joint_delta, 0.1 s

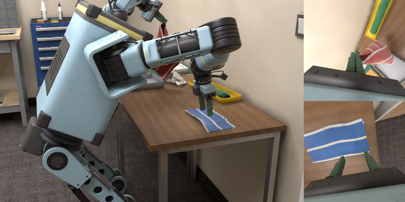R joints 139 30 -123 120 -94 61 -92, 444 -131 855, 14 0 -99, -1 -100 0, 58. L joints 150 81 -82 137 -107 94 -30, 444 381 1160, 76 20 -61, -61 -7 -79, 2. Torso joints 383. Base. Camera -175 -1351 1381, 28 90 -34, 95 -31 -1

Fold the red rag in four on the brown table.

L500500500500499500500499 B500500500
